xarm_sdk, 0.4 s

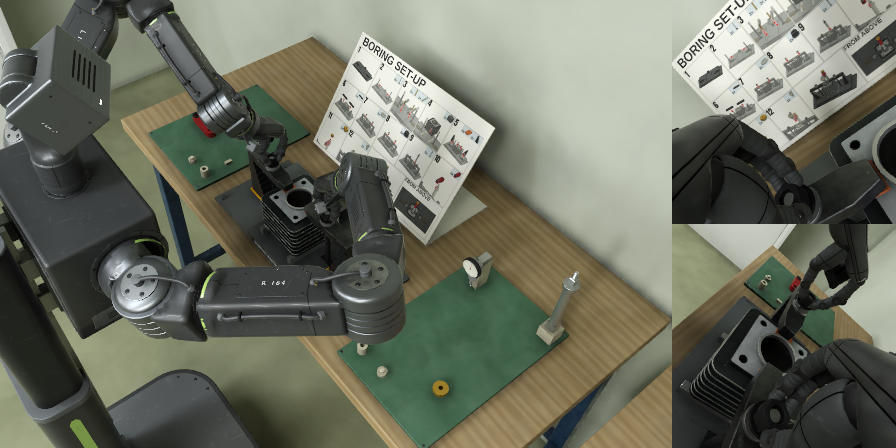R 465 -103 174, 0 -2 -100, 13 99 -2, 15, tips 11 25 104, 20 54 105, 5 53 105, -9 36 47, -18 35 43. L 464 87 176, 0 0 -100, -99 -11 0, 14, tips 14 -24 104, 20 -48 105, 5 -54 105, -8 -36 47, -18 -35 43. Base. Camera -61 -804 1162, 40 51 -76, 79 -61 0
right.set_servo_cartesian([465.2, -103.2, 173.7, -178.6, 0.1, 172.5])
right.set_gripper_position(163)
right.move_thumb(11.1, 25.5, 104.2)
right.move_index(19.7, 54.4, 105.4)
right.move_middle(5.3, 52.7, 104.9)
right.move_ring(-8.6, 36.0, 47.5)
right.move_little(-18.2, 34.9, 43.0)
left.set_servo_cartesian([464.1, 87.3, 176.3, -180.0, -0.1, -83.6])
left.set_gripper_position(149)
left.move_thumb(13.7, -24.4, 104.4)
left.move_index(20.0, -48.5, 105.4)
left.move_middle(5.3, -53.8, 105.0)
left.move_ring(-8.3, -35.9, 47.3)
left.move_little(-18.5, -34.7, 42.5)
base.move(0.0, 0.0, 0.0)

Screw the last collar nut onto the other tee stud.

right.set_servo_cartesian([463.4, -101.3, 173.5, -179.4, 0.0, 122.8])
right.set_gripper_position(5)
right.move_thumb(14.1, 30.6, 103.2)
right.move_index(19.7, 50.5, 104.4)
right.move_middle(5.3, 51.2, 104.1)
right.move_ring(-8.7, 36.1, 47.1)
right.move_little(-18.3, 35.1, 43.5)
left.set_servo_cartesian([463.3, 90.0, 174.8, -180.3, 0.0, -105.6])
left.set_gripper_position(4)
left.move_thumb(13.0, -28.6, 103.4)
left.move_index(19.0, -44.7, 104.5)
left.move_middle(5.4, -51.0, 104.0)
left.move_ring(-8.4, -36.2, 48.0)
left.move_little(-18.2, -34.8, 42.4)
base.move(-0.1, 0.1, 0.0)
